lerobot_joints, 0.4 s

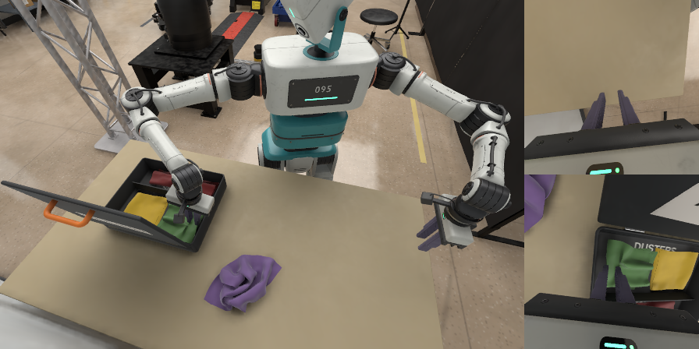R joints 81 81 -92 114 -102 90 56, 359 -442 56, -7 -19 -98, -36 -91 20, 16. L joints 79 45 -79 86 82 -93 -71, 522 270 82, 0 0 -100, -93 36 0, 30. Torso joints 395. Base. Camera 746 -230 780, -61 4 -79, 10 99 -2
{"right_j1.pos": 81.1, "right_j2.pos": 80.5, "right_j3.pos": -91.7, "right_j4.pos": 114.3, "right_j5.pos": -102.5, "right_j6.pos": 90.5, "right_j7.pos": 56.2, "right_grip.pos": 12, "left_j1.pos": 78.9, "left_j2.pos": 45.0, "left_j3.pos": -78.6, "left_j4.pos": 86.2, "left_j5.pos": 81.6, "left_j6.pos": -92.9, "left_j7.pos": -71.2, "left_grip.pos": 23, "t1.pos": 394.9, "forward.pos": 0.0, "left.pos": 0.0, "turn_left.pos": 0.0}

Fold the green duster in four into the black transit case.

{"right_j1.pos": 82.7, "right_j2.pos": 84.1, "right_j3.pos": -89.0, "right_j4.pos": 114.2, "right_j5.pos": -97.2, "right_j6.pos": 89.4, "right_j7.pos": 52.1, "right_grip.pos": 12, "left_j1.pos": 78.9, "left_j2.pos": 45.0, "left_j3.pos": -78.6, "left_j4.pos": 86.2, "left_j5.pos": 81.6, "left_j6.pos": -92.9, "left_j7.pos": -71.2, "left_grip.pos": 23, "t1.pos": 394.9, "forward.pos": 0.0, "left.pos": 0.0, "turn_left.pos": 0.0}
